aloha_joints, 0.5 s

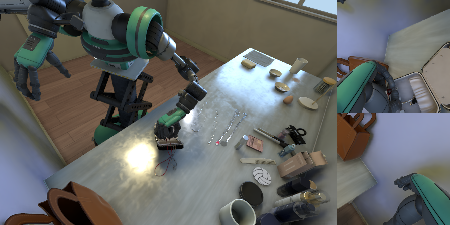R joints 111 14 -77 108 -110 103 -91, 424 74 290, 0 0 -100, 100 0 0, 96, tips 15 -12 123, 21 106 124, 4 106 125, -13 107 122, -28 104 102. L joints -33 30 56 131 83 -71 -78, 340 437 95, 47 26 -85, -56 83 -6, 1, tips 18 -34 106, 18 -57 109, 7 -44 67, -10 -42 60, -21 -40 54. Torso joints 232. Camera 656 506 621, -65 -16 -75, -36 93 11
[-0.581, 0.530, 0.974, 2.292, 1.454, -1.233, -1.358, 0.01, 0.018, -0.034, 0.106, 0.018, -0.057, 0.109, 0.007, -0.044, 0.067, -0.010, -0.042, 0.060, -0.021, -0.040, 0.054, 1.939, 0.239, -1.346, 1.879, -1.928, 1.797, -1.589, 1.00, 0.015, -0.012, 0.123, 0.021, 0.106, 0.124, 0.004, 0.106, 0.125, -0.013, 0.107, 0.122, -0.028, 0.104, 0.102, 0.232]

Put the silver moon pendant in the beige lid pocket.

[-0.576, 0.533, 0.956, 2.271, 1.449, -1.224, -1.373, 0.00, 0.018, -0.037, 0.104, 0.019, -0.053, 0.106, 0.007, -0.044, 0.067, -0.010, -0.042, 0.059, -0.021, -0.040, 0.054, 1.939, 0.239, -1.346, 1.879, -1.928, 1.797, -1.589, 1.00, 0.015, -0.012, 0.123, 0.021, 0.106, 0.124, 0.004, 0.106, 0.125, -0.013, 0.107, 0.122, -0.028, 0.104, 0.102, 0.232]
